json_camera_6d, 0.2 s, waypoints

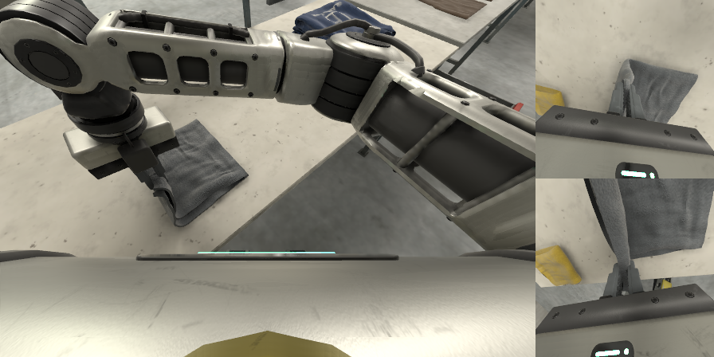R -206 1 328, -13 56 82, 75 -49 45, 11. L -340 -135 400, -13 56 82, 75 -49 46, 7. Base. Head 0 62. Camera 1230, 0 -47 -88
{"right": {"position": [-0.206, 0.001, 0.328], "rotation": [-0.651, -0.672, 0.354, 0.747, -0.486, 0.453], "gripper": 0.011}, "left": {"position": [-0.340, -0.135, 0.400], "rotation": [-0.653, -0.668, 0.356, 0.745, -0.486, 0.456], "gripper": 0.007}, "base": [0.000, 0.000, 0.000], "head": [-0.001, 1.082]}

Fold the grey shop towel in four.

{"right": {"position": [-0.203, -0.001, 0.329], "rotation": [-0.651, -0.671, 0.355, 0.746, -0.478, 0.464], "gripper": 0.006}, "left": {"position": [-0.338, -0.137, 0.402], "rotation": [-0.654, -0.668, 0.356, 0.743, -0.478, 0.468], "gripper": 0.005}, "base": [0.000, 0.000, 0.000], "head": [-0.001, 1.082]}
